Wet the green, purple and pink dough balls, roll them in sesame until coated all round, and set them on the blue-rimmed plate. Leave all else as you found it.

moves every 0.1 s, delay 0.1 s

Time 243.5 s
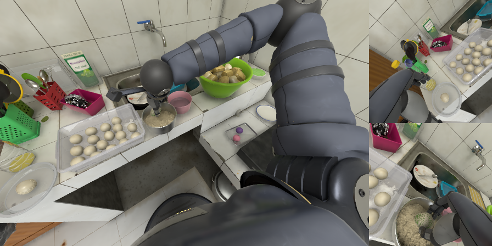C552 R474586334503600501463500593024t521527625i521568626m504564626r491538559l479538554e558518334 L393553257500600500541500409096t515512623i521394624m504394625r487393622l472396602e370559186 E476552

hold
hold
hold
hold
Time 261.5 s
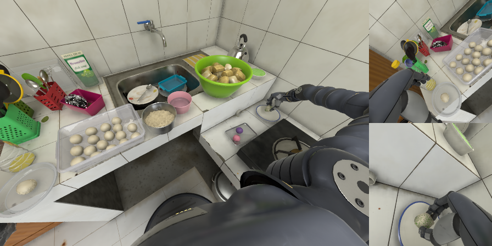C552 R638637390508600501492500600024t521527625i521567626m504564626r491538559l479538554e624553296 L393553257500600500541500409096t515512623i521394624m504394625r487393622l472396602e370560186 E476552

hold
hold
hold
hold
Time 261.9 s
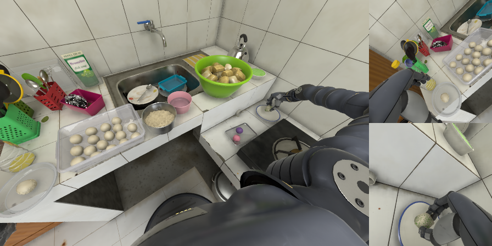C552 R638637390508600501492500600024t521527625i521567626m504564626r491538559l479538554e624553296 L393553257500600500541500409096t515512623i521394624m504394625r487393622l472396602e370560186 E476552

hold
hold
hold
hold
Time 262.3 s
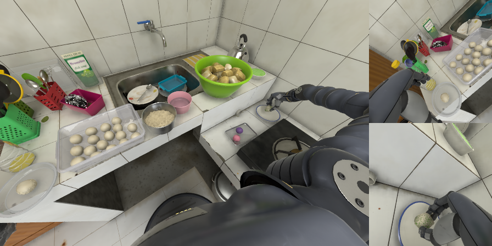C552 R638637390508600501492500600024t521527625i521567626m504564626r491538559l479538554e624553296 L393553257500600500541500409096t515512623i521394624m504394625r487393622l472396602e370560186 E476552

hold
hold
hold
hold
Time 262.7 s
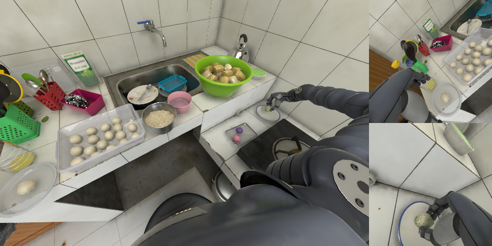C552 R638637390508600501492500600024t521527625i521567626m504564626r491538559l479538554e624553296 L393553257500600500541500409096t515512623i521394624m504394625r487393622l472396602e370560186 E476552

hold
hold
hold
hold
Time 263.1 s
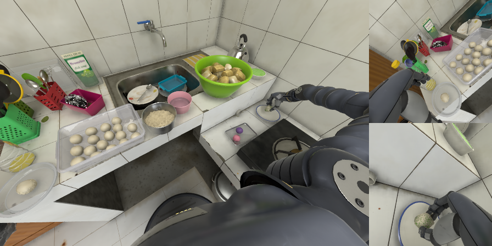C552 R638637390508600501492500600024t521527625i521567626m504564626r491538559l479538554e624553296 L393553257500600500541500409096t515512623i521394624m504394625r487393622l472396602e370560186 E476552

hold
hold
R500507500
R500515501
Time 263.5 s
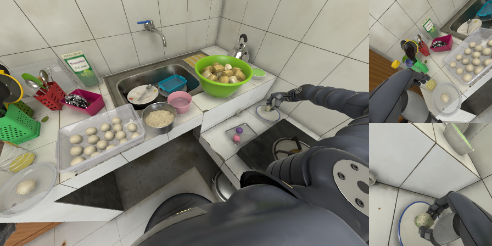C552 R638637390508600501492500600024t521527625i521567626m504564626r491538559l479538554e624553296 L393553257500600500541500409096t515512623i521394624m504394625r487393622l472396602e370560186 E476552

R500522502
R500525502
R500523501e492510512 Le501500500
R500518500e495512507
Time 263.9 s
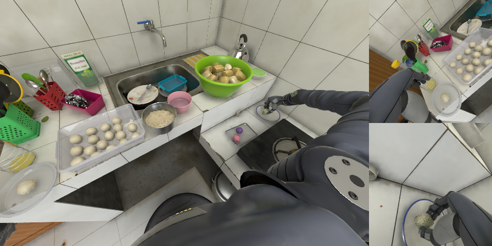C552 R638646390508600501492500600024t521527625i521567626m504564626r491538559l479538554e621554302 L393553257500600500541500409096t515512623i521394624m504394625r487393622l472396602e370560186 E476552

R501510499
R500503500
hold
hold
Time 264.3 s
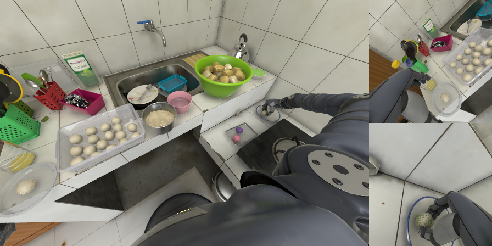C552 R638650391508600501492500600024t521527625i521567626m504564626r491538559l479538554e619557304 L393553257500600500541500409096t515512623i521394624m504394625r487393622l472396602e370559186 E476552

hold
hold
hold
hold
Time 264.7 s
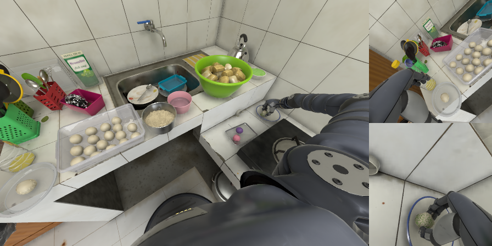C552 R638650391508600501492500600024t521527625i521567626m504564626r491538559l479538554e619557304 L393553257500600500541500409096t515512623i521394624m504394625r487393622l472396602e370559186 E476552

hold
hold
hold
hold
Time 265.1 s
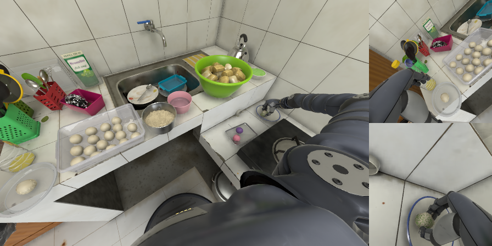C552 R638650391508600501492500600024t521527625i521567626m504564626r491538559l479538554e619557304 L393553257500600500541500409096t515512623i521394624m504394625r487393622l472396602e370559186 E476552

hold
hold
hold
hold
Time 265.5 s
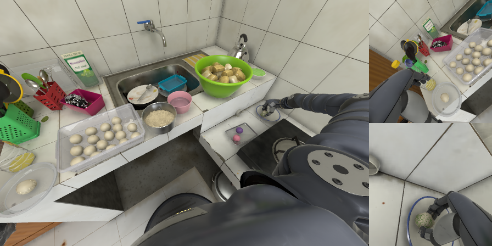C552 R638650391508600501492500600024t521527625i521567626m504564626r491538559l479538554e619557304 L393553257500600500541500409096t515512623i521394624m504394625r487393622l472396602e370559186 E476552

hold
hold
hold
hold
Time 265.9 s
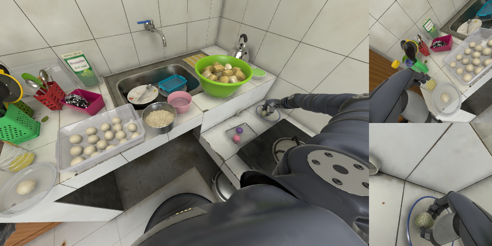C552 R638650391508600501492500600024t521527625i521567626m504564626r491538559l479538554e619557304 L393553257500600500541500409096t515512623i521394624m504394625r487393622l472396602e370559186 E476552

hold
hold
hold
R500500500
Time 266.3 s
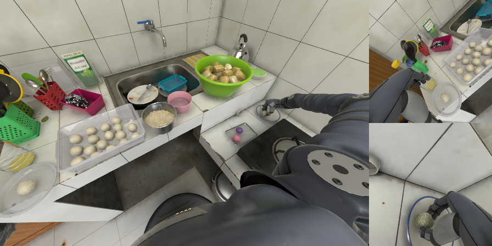C552 R638651391508600501492500600024t521527625i521567626m504564626r491538559l479538554e619557304 L393553257500600500541500409096t515512623i521394624m504394625r487393622l472396602e370559186 E476552

hold
hold
hold
hold
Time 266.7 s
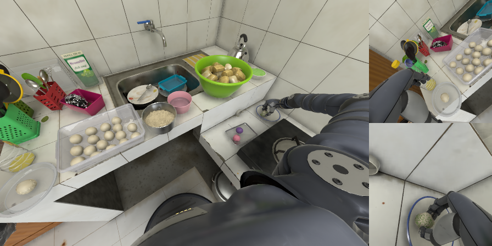C552 R638650391508600501492500600024t521527625i521567626m504564626r491538559l479538554e619557304 L393553257500600500541500409096t515512623i521394624m504394625r487393622l472396602e370559186 E476552

hold
hold
hold
hold
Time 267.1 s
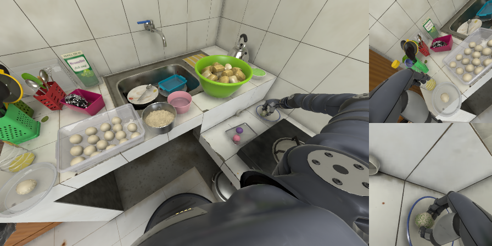C552 R638650391508600501492500600024t521527625i521567626m504564626r491538559l479538554e619557304 L393553257500600500541500409096t515512623i521394624m504394625r487393622l472396602e370559186 E476552

hold
hold
hold
hold
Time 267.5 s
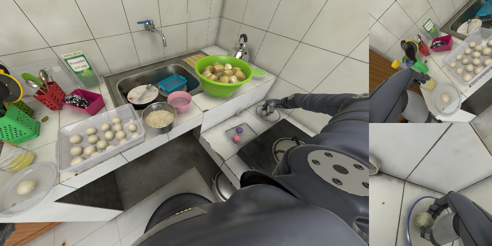C552 R638650391508600501492500600024t521527625i521567626m504564626r491538559l479538554e619557304 L393553257500600500541500409096t515512623i521394624m504394625r487393622l472396602e370559186 E476552

hold
hold
hold
hold
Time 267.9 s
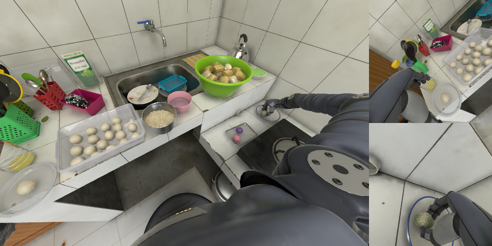C552 R638650391508600501492500600024t521527625i521567626m504564626r491538559l479538554e619557304 L393553257500600500541500409096t515512623i521394624m504394625r487393622l472396602e370559186 E476552

hold
hold
hold
hold
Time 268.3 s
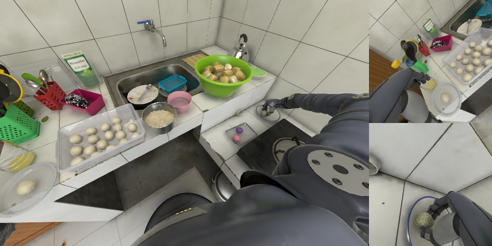C552 R638650391508600501492500600024t521527625i521567626m504564626r491538559l479538554e619557304 L393553257500600500541500409096t515512623i521394624m504394625r487393622l472396602e370559186 E476552

hold
hold
hold
hold
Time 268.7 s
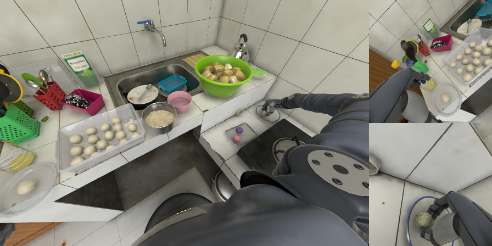C552 R638650391508600501492500600024t521527625i521567626m504564626r491538559l479538554e619557304 L393553257500600500541500409096t515512623i521394624m504394625r487393622l472396602e370559186 E476552

hold
hold
hold
hold
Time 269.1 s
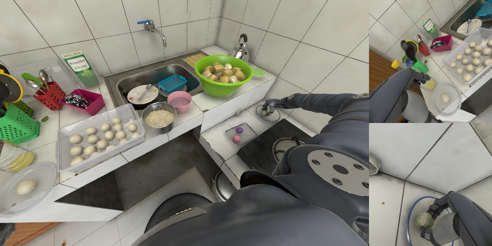C552 R638650391508600501492500600024t521527625i521567626m504564626r491538559l479538554e619557304 L393553257500600500541500409096t515512623i521394624m504394625r487393622l472396602e370559186 E476552

hold
hold
hold
hold
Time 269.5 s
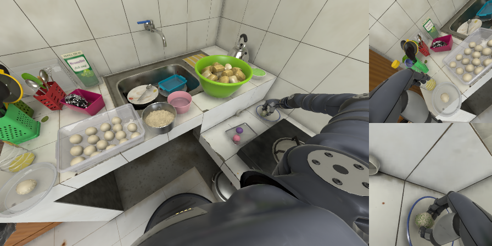C552 R638650391508600501492500600024t521527625i521567626m504564626r491538559l479538554e619557304 L393553257500600500541500409096t515512623i521394624m504394625r487393622l472396602e370559186 E476552

hold
hold
hold
hold
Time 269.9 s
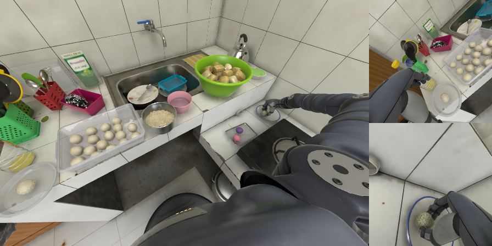C552 R638650391508600501492500600024t521527625i521567626m504564626r491538559l479538554e619557304 L393553257500600500541500409096t515512623i521394624m504394625r487393622l472396602e370559186 E476552

hold
hold
hold
hold
